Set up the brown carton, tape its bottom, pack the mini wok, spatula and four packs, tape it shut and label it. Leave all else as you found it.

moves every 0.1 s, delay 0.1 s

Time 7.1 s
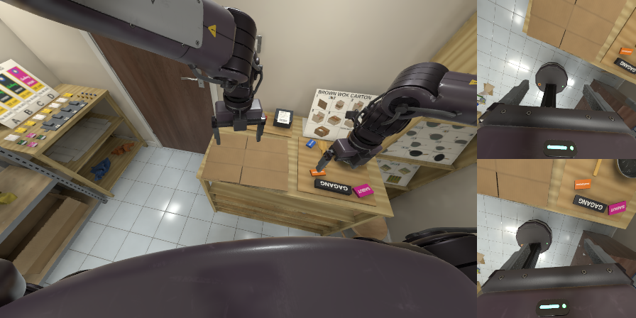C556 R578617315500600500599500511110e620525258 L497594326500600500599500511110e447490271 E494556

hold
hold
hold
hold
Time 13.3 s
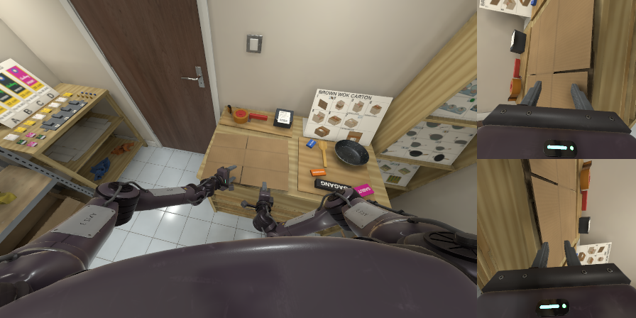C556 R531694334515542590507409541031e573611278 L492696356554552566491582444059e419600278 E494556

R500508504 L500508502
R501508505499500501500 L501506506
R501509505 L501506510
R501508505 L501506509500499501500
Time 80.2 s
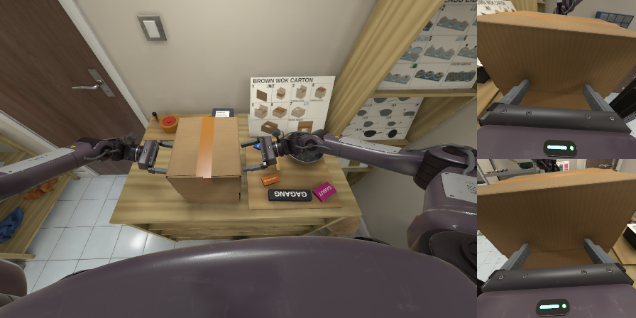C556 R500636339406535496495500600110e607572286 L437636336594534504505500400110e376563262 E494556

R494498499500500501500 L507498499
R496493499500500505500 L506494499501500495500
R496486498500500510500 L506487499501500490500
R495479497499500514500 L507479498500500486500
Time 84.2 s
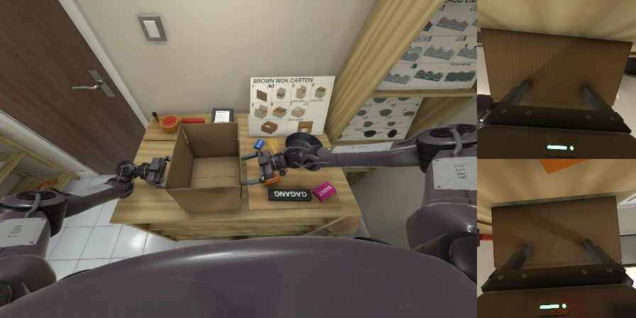C556 R502649330409542497503500400110e604563292 L439649328599513503497500600110e389586266 E494556

R524492500500500488500e512483491 L478491498500500504500
R516493499500500491500 L485493498500500503500
hold
hold
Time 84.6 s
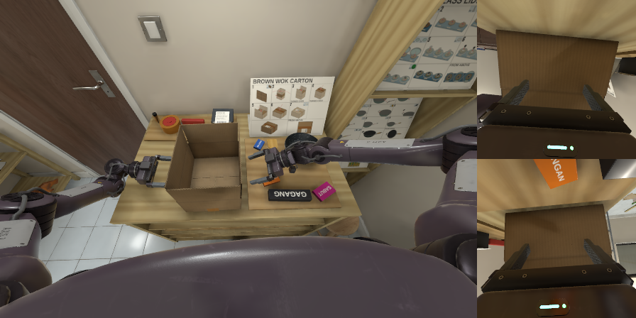C556 R510647331415553497503500400110e609559288 L431647328598518503497500600110e386584265 E494556

hold
L501499499
hold
Le498498500
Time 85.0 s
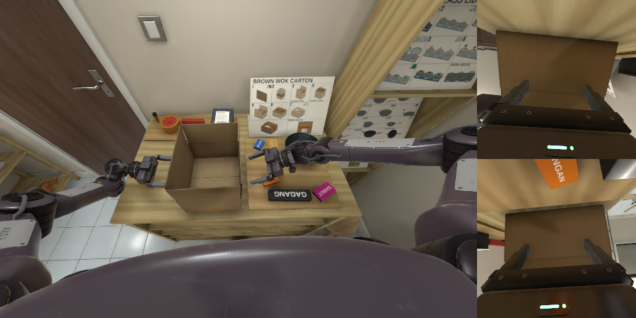C556 R509647331415553497503500400110e609559288 L431647328598518503497500600110e386584265 E494556

Le494493499
Le492490498
Le493490497
Le494490497
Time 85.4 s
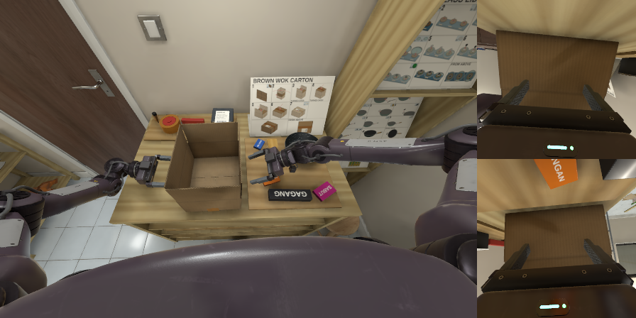C556 R509646331415553497503500400110e609558288 L431647328598517503497500600110e384580264 E494556

Le495492497
Le495493498
hold
Le497496498
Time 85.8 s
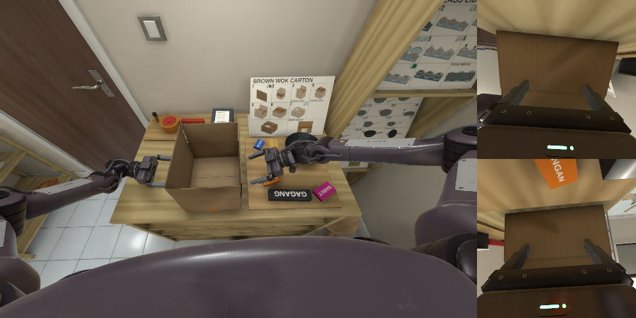C556 R509647331415553497503500400110e609558288 L431647328598517503497500600110e381576262 E494556

hold
hold
Le499498499
hold
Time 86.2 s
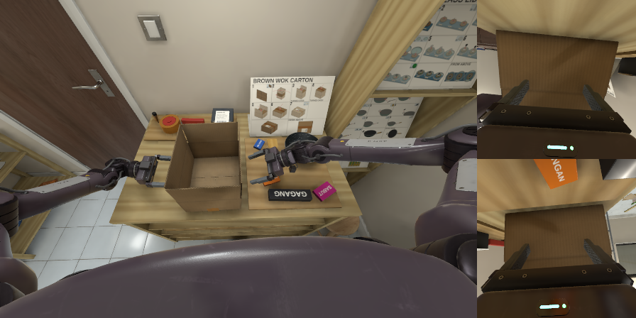C556 R509646331415553497503500400110e609558288 L431647328598518503497500600110e379575261 E494556

R504491499500500500460 L495492498498500501460
R510473500500500500460 L481481498496499502460
R520465501502501496460 L474473498487497502460
R533474503504502490500 L476475497473495502500
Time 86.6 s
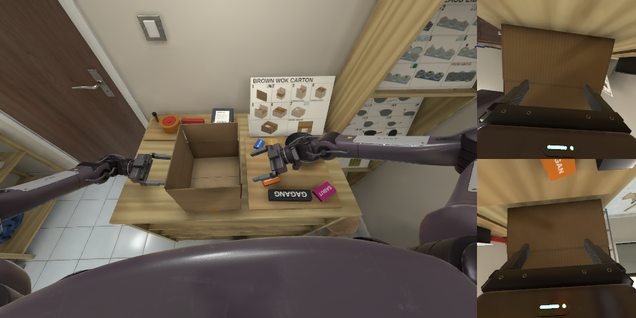C556 R513639331416554498503500400110e612556285 L426641328598519504495506600110e377570259 E494556

R543490505506502484500 L480479498463493502460
R549504508507503480460 L482481500460491503460
R550512510508504478460 L482481499461490504460e499485503
R551514510508504478500e507502486 L482481498461490505460e500483505
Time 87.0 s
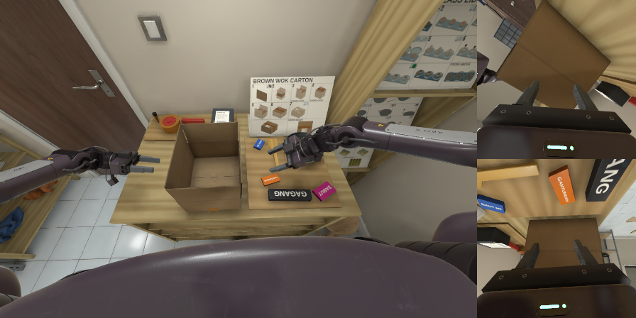C556 R532636335432573508499510401070e619548275 L416632328597525504482557580070e374562257 E494556

R552514508508504478500 L482480499462489505460e500483505
R553514507508505477500 L482481498462488506460
R553512509509505477500 L485481498462487507460
R553512509509504477500 L492481499463486508470
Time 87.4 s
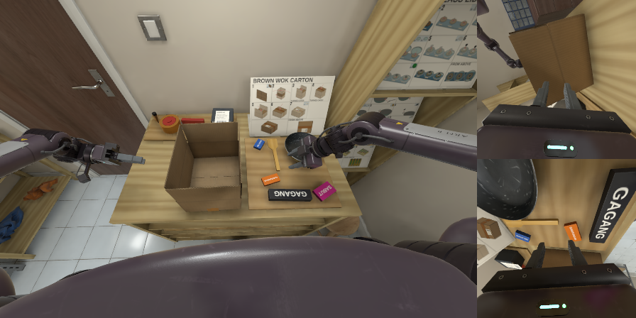C556 R554642339461589522498524403045e622549268 L408624327594535504465589529030e373554257 E494556

R553511509509504477500 L498482500464484508500
R553511509509505477500 L500482499464483509500
R543509506507504481500 L501481498465482509500
R522504503503502490500 L500481499467481510500
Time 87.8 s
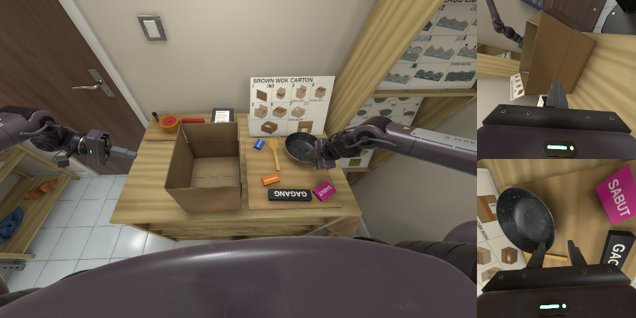C556 R577647343493593536502536407045e624550265 L406616327587549504455583468000e372548256 E494556

L500482499467479511500e499489496
L500481499468477512500e499484494
L500481498470476512500e500484495
L500482498471475513500e501485499
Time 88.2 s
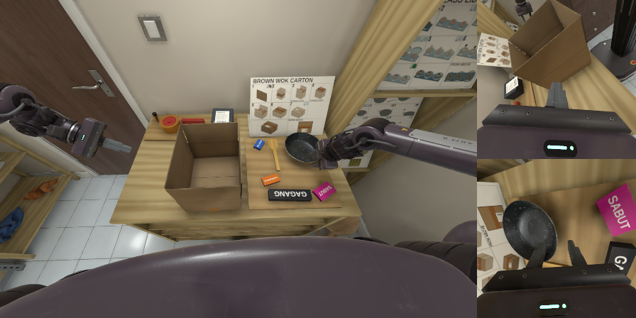C556 R580648344499593537503537407045e624550265 L406608327576565503464547419000e371544252 E494556

R501499499 L500482499472473513500e502483500
L500482500474471514500e504481502
L500486499481476512500e504484502
L500493499491488506500e503491503
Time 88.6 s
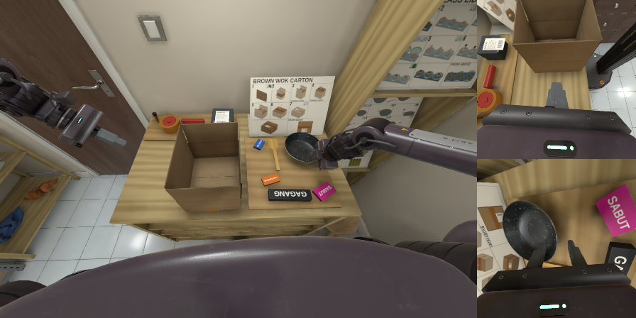C556 R580648344499593537503537407045e623550265 L406600328560580503498505400000e371536250 E494556

Le502497504
hold
hold
R500511503500499500500
